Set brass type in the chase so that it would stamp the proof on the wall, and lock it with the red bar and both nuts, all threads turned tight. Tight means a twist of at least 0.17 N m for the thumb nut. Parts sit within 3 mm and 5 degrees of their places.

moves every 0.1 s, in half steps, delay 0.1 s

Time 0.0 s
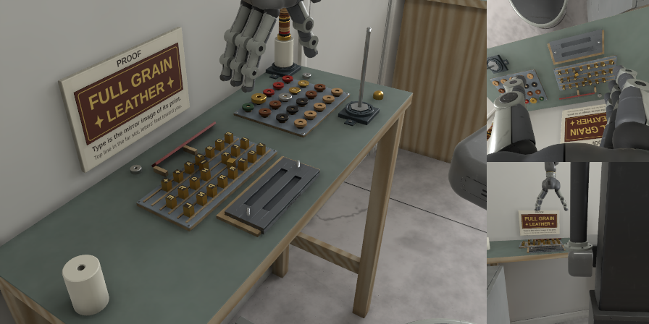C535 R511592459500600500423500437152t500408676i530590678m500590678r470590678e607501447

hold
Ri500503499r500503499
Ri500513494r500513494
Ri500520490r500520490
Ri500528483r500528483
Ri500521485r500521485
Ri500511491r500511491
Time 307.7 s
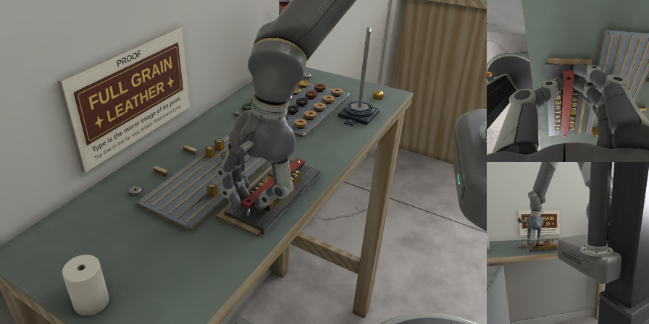C535 R499647429484599498419488558014t500481675i530518678m500519678r470540680e578506430

hold
hold
R498502501501500497500
R498506501
R497506499504500498500
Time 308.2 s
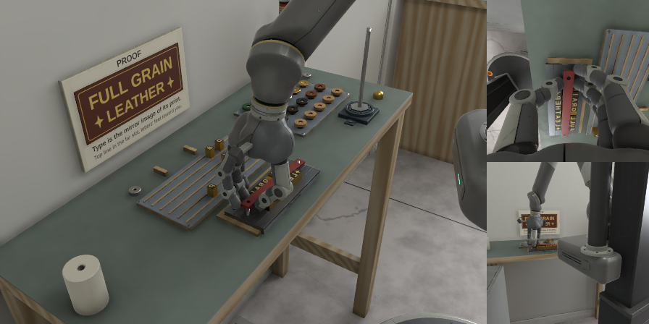C535 R499648430485599499420489558014t500481675i530518678m500519678r470540680e577506429

R500506500504498498500
R499506498
R500506500502500499500
R500506500502500499500
R500506500501498497500
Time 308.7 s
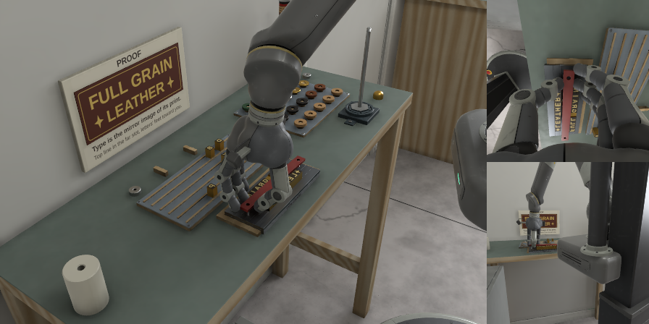C535 R499649429486599501420488558014t500482675i530518678m500519678r470540680e575507428

hold
hold
hold
hold
hold
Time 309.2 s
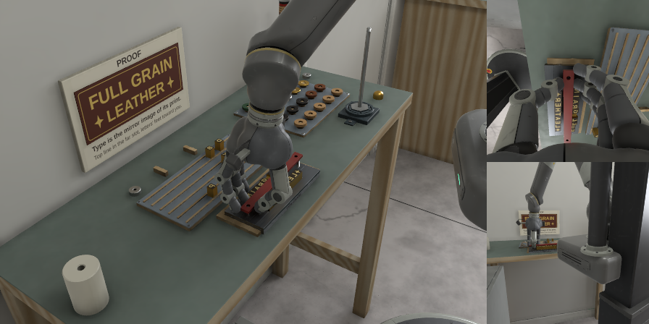C535 R499649429487599501419489558014t500482675i530518678m500519678r470540680e575507428

R500498500
R500496500
R500492500
R500488500
R500488500
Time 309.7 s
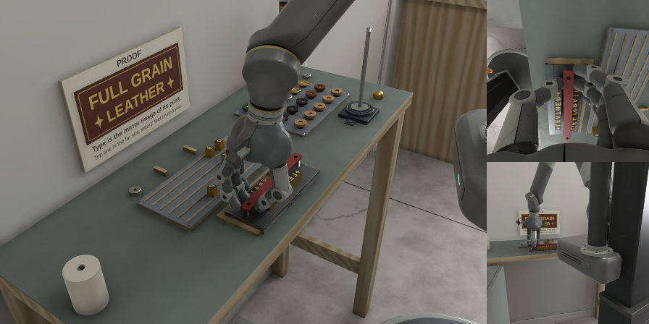C535 R499647429487599501419489558014t500482675i530518678m500519678r470540680e576507428

R501492502
R501494502
R500496500500500500500
hold
hold
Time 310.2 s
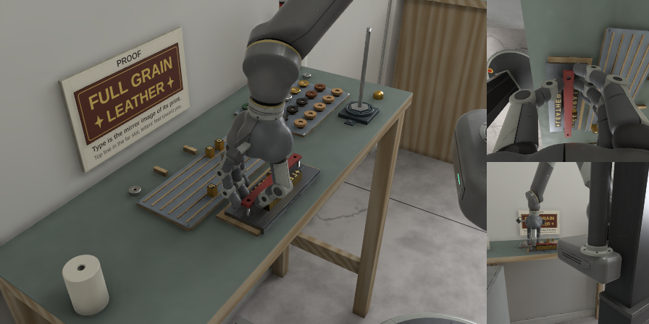C535 R499646430487599501419489558014t500482675i530518678m500519678r470540680e577506428

hold
R500498500502500499500
R500496500506500498500
R497496499507500495500
R497498499508500494500
R500498500507500495500
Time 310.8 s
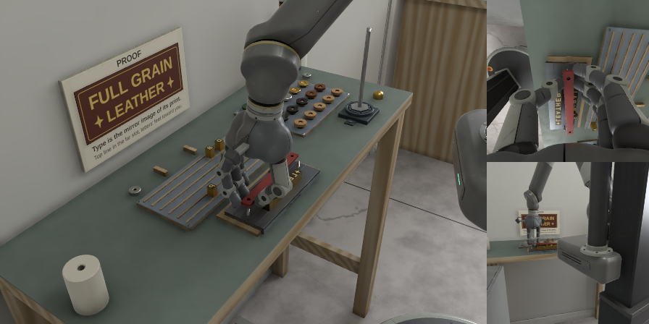C535 R499645429490599505419489558014t500482674i530516677m500519679r470540680e576507426

hold
R500498500502500499500
R500500500
hold
hold
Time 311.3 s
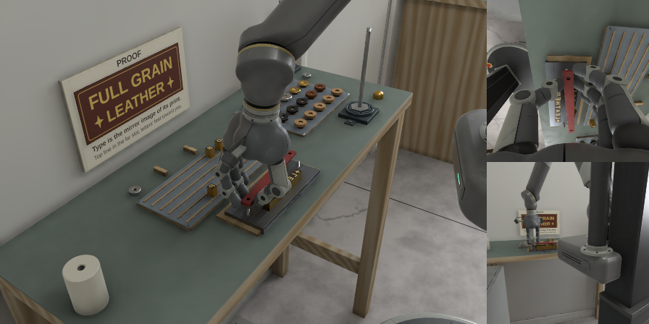C535 R499645429491599507419489558014t500482674i530516677m500519679r470540680e576507425

R501500502496500502500
R501500502493500505500
R501498502492500506500
R503498501493500505500
hold
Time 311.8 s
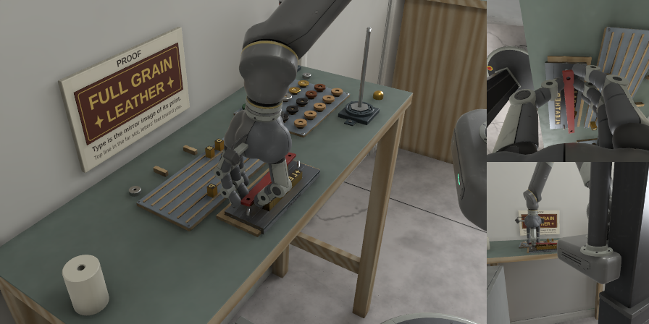C535 R499645430488599503419489558014t500482674i530516677m500519679r470540680e577506427

hold
hold
hold
Rr500492500
Rr500495502
Rr500495501
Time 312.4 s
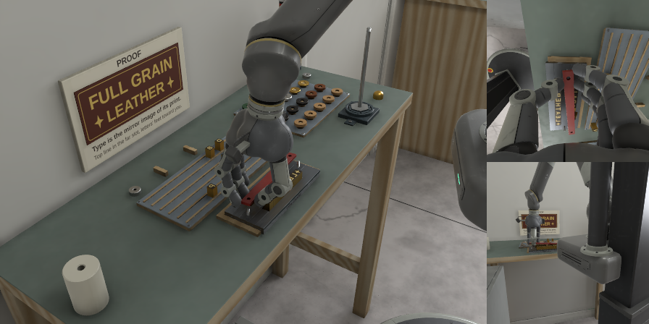C535 R499645430487599502420489558014t500482674i530516677m500519679r470537680e577506427

Rr500494501
Rr500492500
Rr500492500
Rr500492499
hold
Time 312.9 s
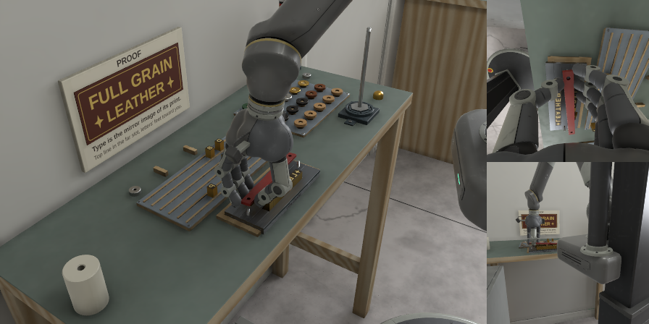C535 R499645430487599502420489558014t500482674i530516677m500519679r470528681e577506427

hold
Rr500492499
hold
Rr500492499
Rr500491498
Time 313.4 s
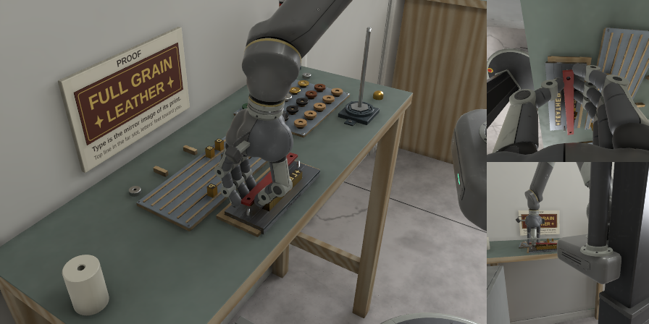C535 R499645430487599502420489558014t500482674i530517678m500519679r470522681e577506427

Rr500492498
hold
hold
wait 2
R500498500502500499500
R500496500505500496500
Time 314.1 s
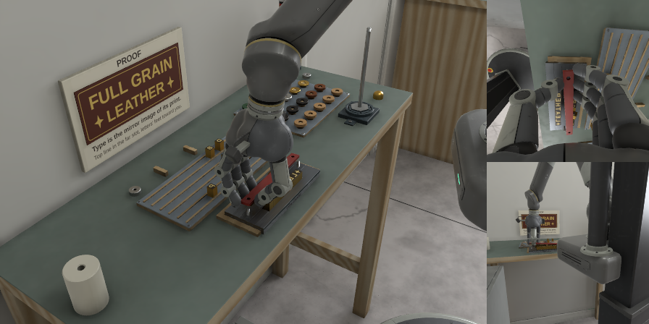C535 R499645430488599503419488558014t500482674i530517678m500519679r470521681e577506427

R499496498509500492500
R498496496511500491500
R499496498508500494500
R500498500506500498500
hold
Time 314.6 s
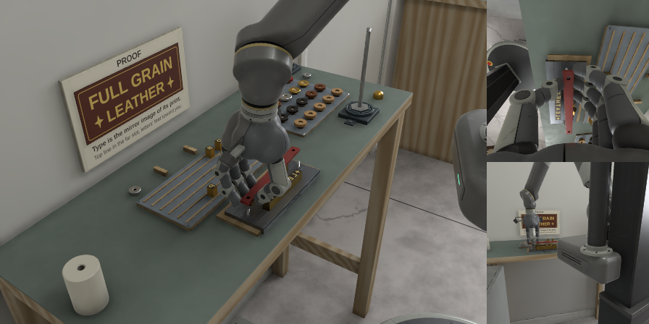C535 R499644429493599510419489557014t500482674i530517678m500519679r470521681e576507424

hold
R500500494
R501500487500504500500
R501502478503506501500
R499502472503506501500
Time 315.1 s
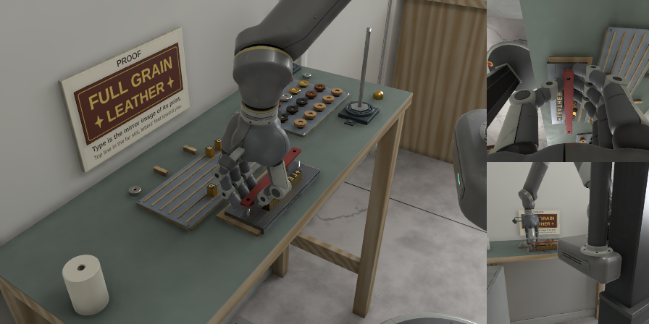C535 R499644427493599511420488559014t500482674i530517678m500519679r470521681e576507422

R499504466503506501500
R497504467500508500500
R497506477
R498508490500502500500
R499506498
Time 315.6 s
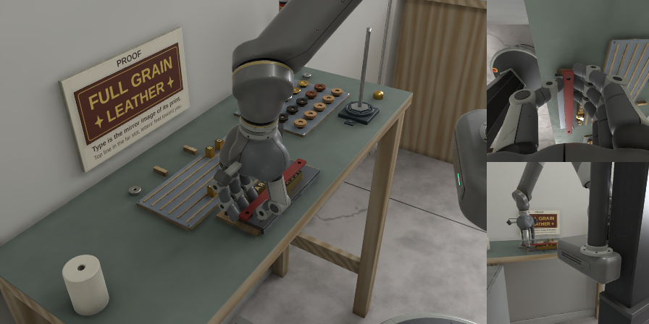C535 R499646420493599512423487563014t500482674i530517678m500519679r470521681e574509419

R500502500
hold
hold
R502502499498500501500
R501506497
R501506497
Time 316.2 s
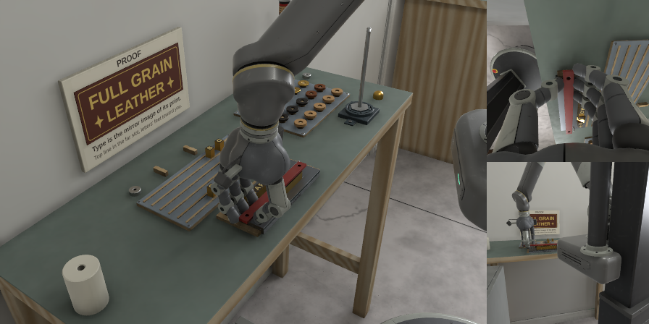C535 R499647419493599511423487563014t500482674i530517678m500519679r470521681e574509419

R499506498
R500504500
hold
hold
hold
R500500500t500508497i500495498m500493498r500496499
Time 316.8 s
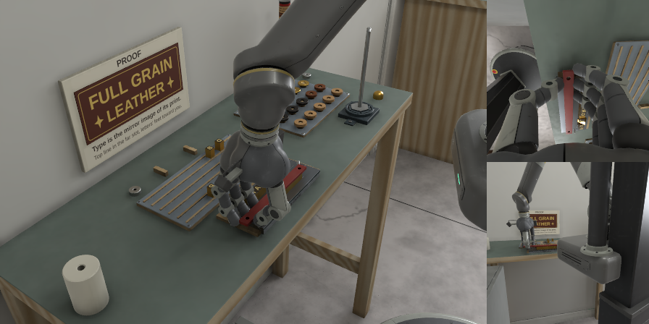C535 R499648419493599511423487563014t500482674i530517678m500519679r470521681e573509418

Rt500501500i500499500m500499500r500499500
Rt500499500i500501500m500502500r500502500
Rt500498500i500503500m500503500r500503500
Rt500497500i500504500m500504500r500504500
Rt500495500i500505500m500504500r500506499
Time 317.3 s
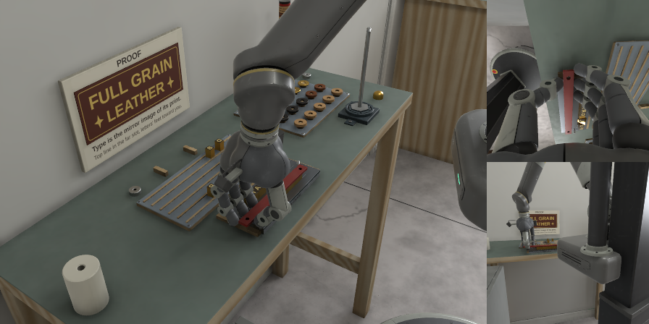C535 R499648419493599511423487563020t500479675i530520678m500522679r470524681e573509418

Rt500495500m500503499r500502498
Rm500501499r500500498
Rr500498498
Rt500499501r500498499
R500496500
R500488500
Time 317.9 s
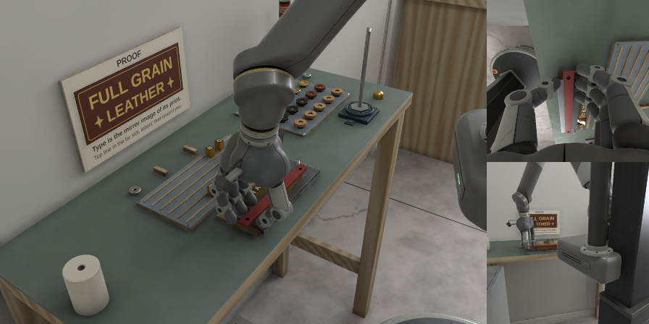C535 R499648419493599511423487563027t500474676i530524678m500524678r470525678e573509418

R500480500
R501472502
R503470507498500501500
R508472518
R518478542497498497500
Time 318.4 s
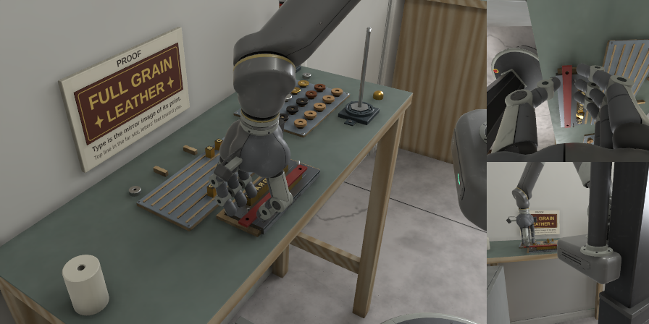C535 R499642420492599510423487563027t500474676i530524678m500524678r470524678e578506421

R528484571494496496500
R535492592493494494500
R538498599493494494500
R535500594493494494500
R531498583494496496500
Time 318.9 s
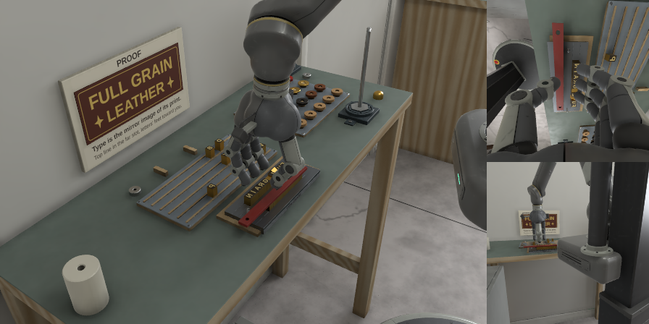C535 R507639442496600504420494560027t500474676i530524678m500524678r470524678e584503431

R524498562496498495500
R516498537498498496500
R507498517
hold
R500500500500500500500
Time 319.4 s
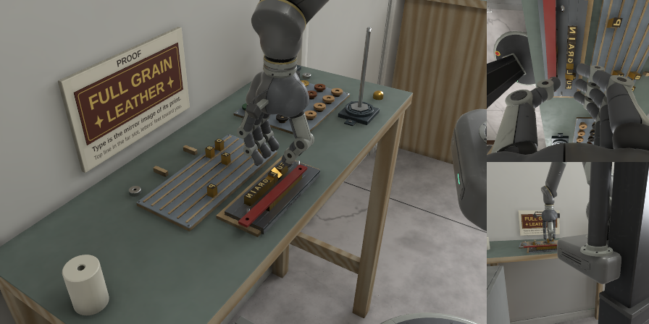C535 R512638454498600501419498558027t500474676i530524678m500524678r470524678e585503434

hold
hold
hold
Ri500501500
Rt500490503i500514503m500509503r500513503
Rt500472507i500547504m500531506r500546504
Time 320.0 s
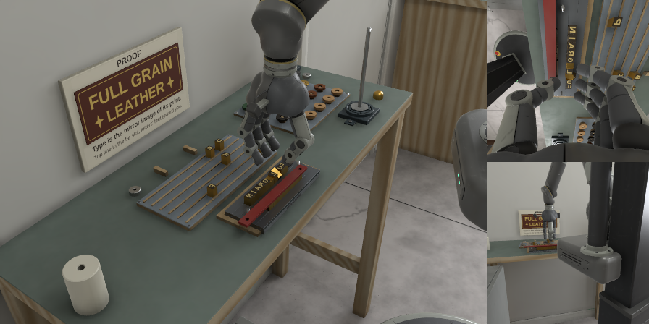C535 R512638453498600501419498558028t500474676i530525678m500525678r470525678e584503434

Rt500447504i500575493m500552503r500576493
Rt500443497i500580478m500553497r500581478
Rt500461494i500556475m500537494r500556475
Rt500478494
Rt500489496i500511491r500510491
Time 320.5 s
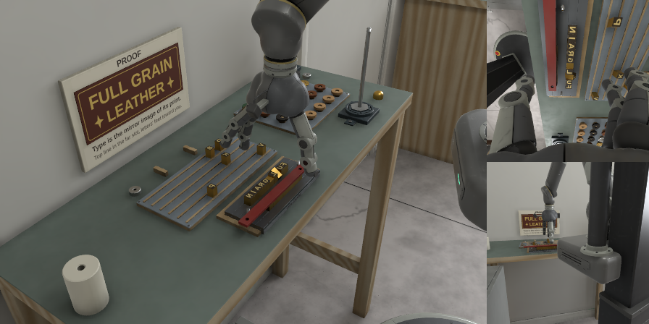C535 R512638453498600501419498558149t500414679i530618662m500587680r470618663e584503434

hold
R501502502t500502498m500497499
R501516502500506500500t500512499m500489499
R499530503500514500500t500511499m500489499r500501500
R495526504499532498500t500510499m500489499
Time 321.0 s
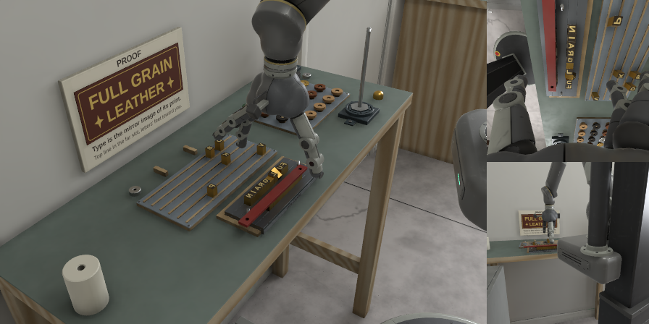C535 R512641454498600501421498561143t500416677i530624657m500582678r470624657e582504435

R492512508501550497500t500508500m500488500
R492506508503560497500t500507500m500488500
R492506508504566494500t500507500m500487500
R491508508504568490500t500507499m500488500
R489508511505568485500t500507499m500488500
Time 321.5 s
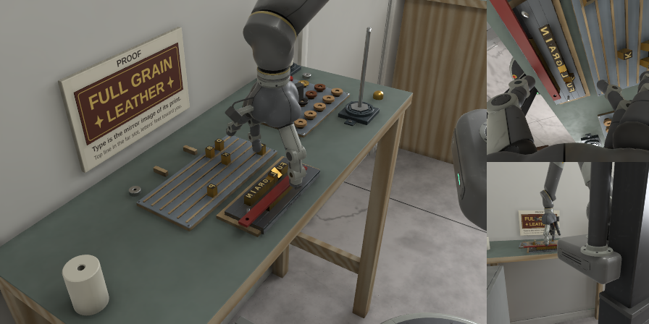C535 R510644456504600503462499593113t500427676i530625657m500563678r470625657e574507431

R489508511503568481500t500508499m500488500
R489508511502568480500t500496500m500488499
R489508511500568474500m500488493
R489508511498566468500m500488488
R489510511493558468500m500487484
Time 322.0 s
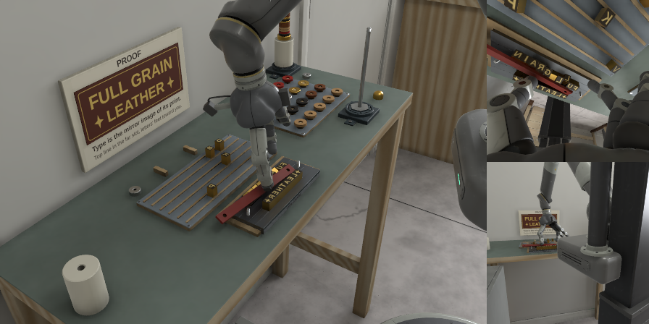C535 R508646458525597495526498596094t500427676i530625657m500544674r470625657e558518430

R487512514493550473500m500489489
R490520513495536478500m500489494
R498522505501520487500m500490498
R503520501505510491500m500494499
Rm500495500
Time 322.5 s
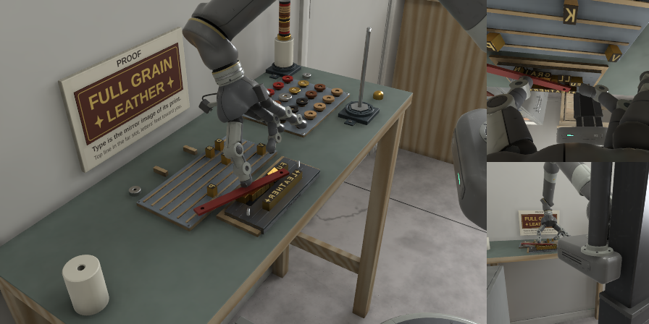C535 R506646460536590475556501583082t500421674i530625657m500526660r470625657e550526436

Rt500518502i500499501m500497499
Rt500528502i500496504m500490496r500497503
Rt500538500i500494505m500481490r500493506
Rt500544498i500492506m500477487r500492507
Rt500538497i500492506m500482491r500492506
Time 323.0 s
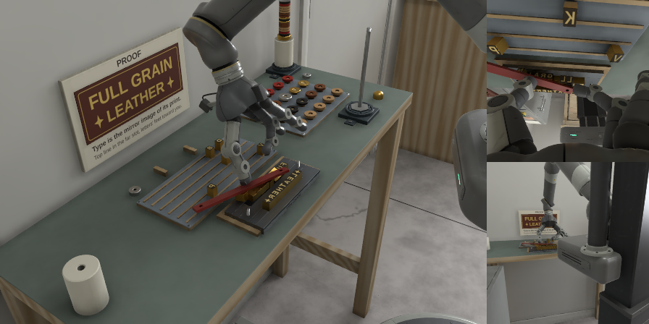C535 R505646460535590474558501582046t500441675i530620661m500511654r470621661e549526436

Rt500527495i500492506m500492497r500492506
Rt500516496i500492505m500499502r500492506
Rt500485500i500511492m500523513r500509493
Rt500487496r500512490
Rt500502488
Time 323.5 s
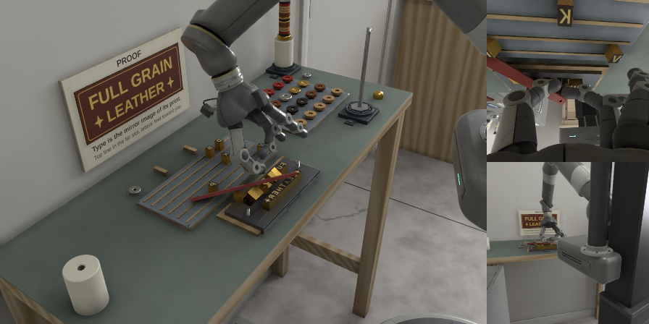C535 R506648460538590478557496582018t500469671i530618662m500510656r470617664e548527434

R500500500t500513488m500504502
Rt500510491i500502498m500503500r500505496
Rt500503496
R497490503t500497499m500506500r500503497
R492478506t500496500
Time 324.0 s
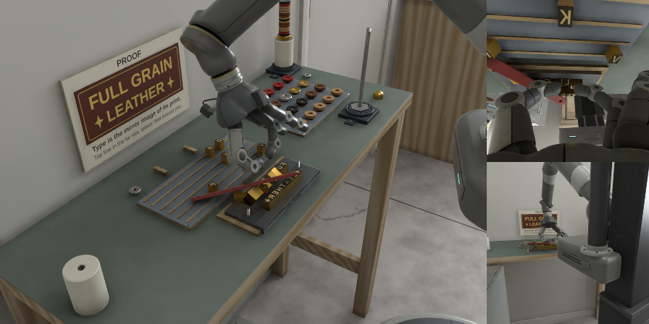C535 R506648460539590478556496582023t500475658i530623659m500522660r470624657e548527435

R488460507
R489448505
R493460503502492504500
R495482498503482507500
R497492493506462515500
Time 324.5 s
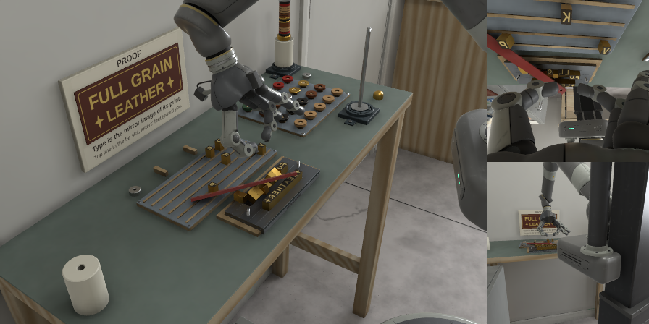C535 R504638461537591481553496585031t500472658i530623659m500526660r470625657e552523434

R495492489508442523500
R496488486506430525500
R497488488505424526500
R495494487499424524500
R495498489495426519500
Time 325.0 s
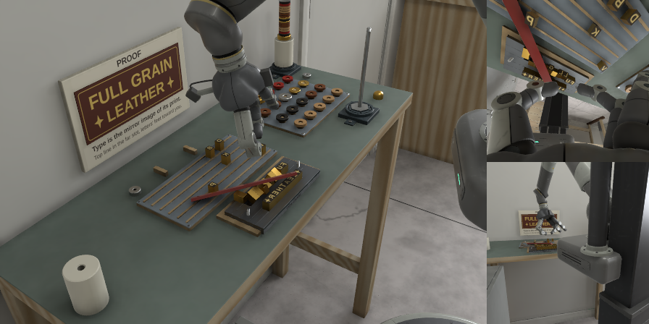C535 R502636459521598503496498600031t500472658i530623659m500526660r470625657e566512430

R493500490495426515500
R493502490495424513500
R493502490494424511500
R493500490492426508500
R493500490492426506500
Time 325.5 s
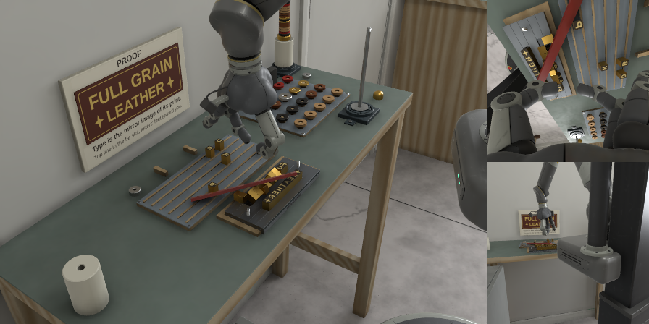C535 R500636456504600506431498572031t500472658i530623659m500526660r470625657e574508433

R493502490493424505500
R493502490495424504500
R493502490495426504500
R493502490495426504500
R494500492493424505500
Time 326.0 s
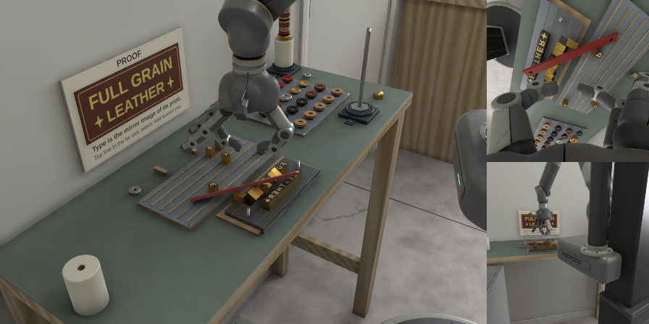C535 R498637453497600501400497508031t500472658i530623659m500526660r470625657e577507438

R494500492493424505500
R494502492494424507500
R493502490492424506500
R493502490489426505500
R492506492487426505500
